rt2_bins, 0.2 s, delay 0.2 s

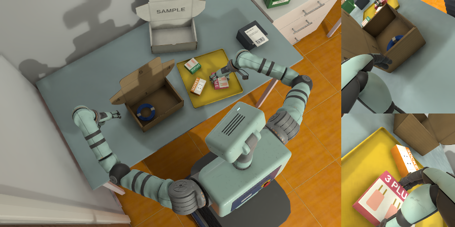R 477 -292 801, 0 0 -100, 45 89 0, 72, tips 13 -5 105, 18 80 106, 4 80 105. L 572 320 897, -7 17 -98, -7 98 18, 81, tips 13 27 93, 18 -106 94, 4 -105 95. Base. Camera 23 306 2256, 29 -18 -94, -58 -82 -2

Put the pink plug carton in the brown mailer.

0 128 128 143 128 128 128 83 128 127 128 128 127 127 128 127 128 128 128 128 128 128 128 0 128 128 128 128 128 128 128 128 128 128 128 128
